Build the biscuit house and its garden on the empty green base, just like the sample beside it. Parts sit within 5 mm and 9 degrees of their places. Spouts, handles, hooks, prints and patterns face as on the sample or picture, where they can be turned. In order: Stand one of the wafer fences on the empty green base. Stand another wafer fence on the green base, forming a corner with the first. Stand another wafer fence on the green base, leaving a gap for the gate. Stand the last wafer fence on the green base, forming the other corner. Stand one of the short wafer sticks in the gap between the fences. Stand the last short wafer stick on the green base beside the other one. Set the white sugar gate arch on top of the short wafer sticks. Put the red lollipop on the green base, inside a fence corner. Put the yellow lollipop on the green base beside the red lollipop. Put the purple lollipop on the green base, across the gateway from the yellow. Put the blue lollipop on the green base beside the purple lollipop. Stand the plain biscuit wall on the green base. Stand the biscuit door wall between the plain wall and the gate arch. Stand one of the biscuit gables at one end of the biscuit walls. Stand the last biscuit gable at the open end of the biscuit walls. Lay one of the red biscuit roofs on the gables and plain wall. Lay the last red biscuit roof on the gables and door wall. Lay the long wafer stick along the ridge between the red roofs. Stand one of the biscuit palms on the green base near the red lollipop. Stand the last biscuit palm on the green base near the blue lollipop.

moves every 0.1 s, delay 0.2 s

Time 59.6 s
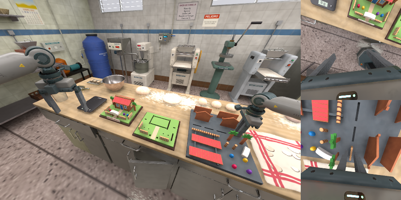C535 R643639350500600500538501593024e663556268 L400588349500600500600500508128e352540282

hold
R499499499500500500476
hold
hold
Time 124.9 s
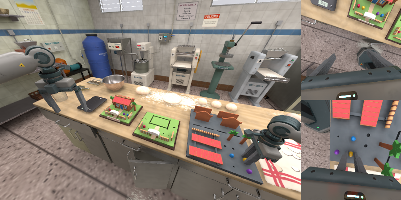C535 R629643311500600499538500593018e668561238 L400588349500600500600500508128e352539282

hold
R500499499501500500494
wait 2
R499499499500500500500
hold
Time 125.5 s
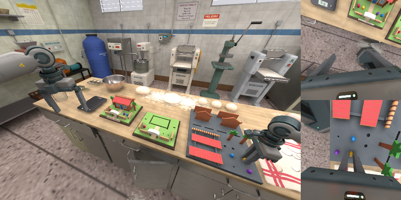C535 R629643311500600500538500593018e668561237 L400588349500600500600500508128e352539282

hold
R500494499
R500488499
R499478499
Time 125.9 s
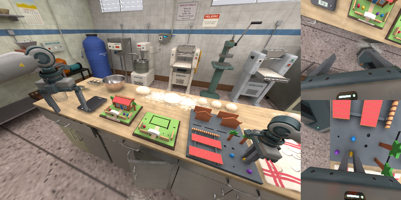C535 R629643311500600500538500593018e668561237 L400588349500600500600500508128e352539282

R497470500
R488460503
R478455508
R464456513
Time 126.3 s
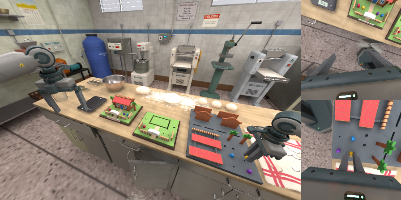C535 R628635312500600500538500592018e668561236 L400588349500600500600500508128e352539282

R453463518
R444472521
R439480523
R436487524e481477572
